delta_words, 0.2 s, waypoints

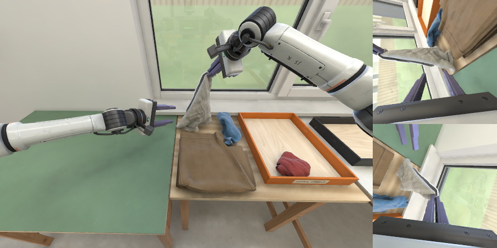R 103 207 562, -22 66 72, -20 -75 63, 4. L -71 375 494, 57 44 70, -22 90 -39, 56. Base. Head 0 41. Camera 532, 0 66 75, 100 0 0

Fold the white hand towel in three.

R left 13 up 50 near 1 tipaway 1 cw 3 close 4 L left 1 up 6 near 3 tipaway 2 cw 3 tipleft 2 open 3 B500500500
